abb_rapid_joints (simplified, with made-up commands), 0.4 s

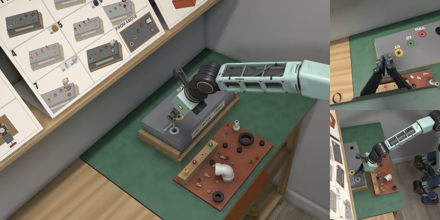R joints -28 37 6 70 -15 42 19, 669 358 965, 50 18 -85, 35 -94 0, 3. Torso joints 229. Base. Camera -103 726 1871, 64 -28 -71, -49 -87 -10
MoveAbsJ [-27.6,36.7,6.5,70.5,-14.8,42.4,19.4], v10, fine, tool0;
g_MoveTo 2.6;
Set_torso [228.8];
Set_base [0.0,0.0,0.0];

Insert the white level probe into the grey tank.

MoveAbsJ [-27.8,36.8,6.3,71.2,-15.0,41.4,19.7], v20, fine, tool0;
g_MoveTo 0.0;
